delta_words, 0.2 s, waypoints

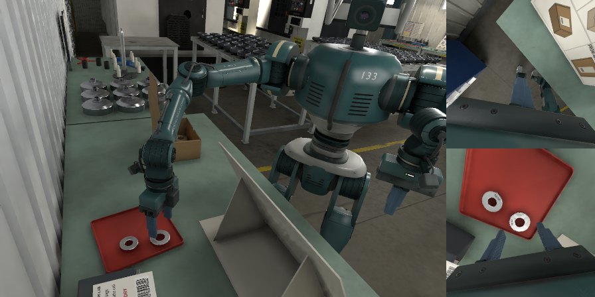R -114 538 538, 0 100 -1, 32 1 95, 65. L 424 403 497, -1 100 0, -87 -1 50, 0. Base. Camera 1454, 4 49 87, 100 -9 0

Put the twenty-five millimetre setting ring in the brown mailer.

R left 2 down 28 near 2 L right 0 B500500500
